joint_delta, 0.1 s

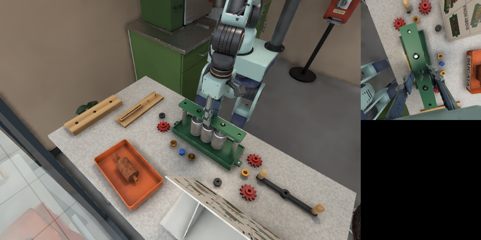R joints -20 20 -6 126 3 34 105, 401 98 168, 1 0 -100, 100 -5 1, 44. Torso joints 437. Base. Camera 857 280 671, -55 -38 -75, -60 80 2

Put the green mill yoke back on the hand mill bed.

R500495500500500504500490
